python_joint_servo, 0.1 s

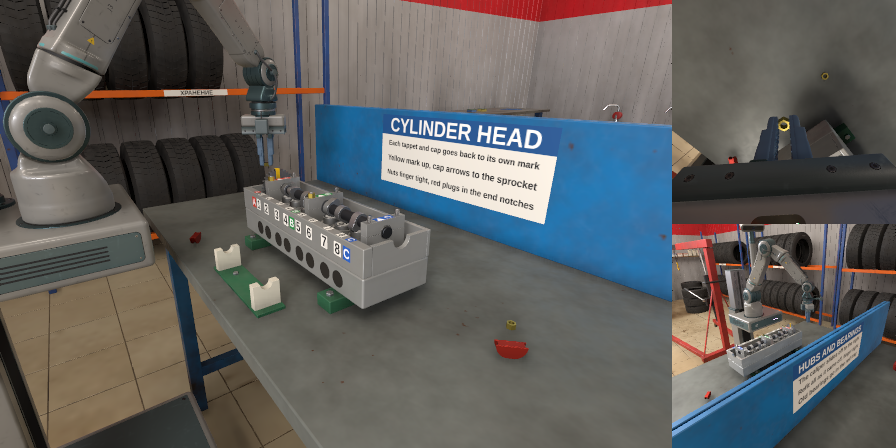R joints 0 27 17 111 -10 43 -33, 516 116 965, 0 2 -100, 83 -56 -1, 12. Torso joints 545. Base. Camera 78 -841 1156, 54 77 -34, 82 -57 -1
arm.servo_j([-0.005, 0.476, 0.293, 1.931, -0.170, 0.750, -0.580])
arm.gripper.move(0.012)
torso.move(0.545)
base.move(0.000, 0.000, 0.000)

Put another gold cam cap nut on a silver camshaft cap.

arm.servo_j([0.165, 0.425, 0.368, 1.948, -0.194, 0.806, -0.961])
arm.gripper.move(0.000)
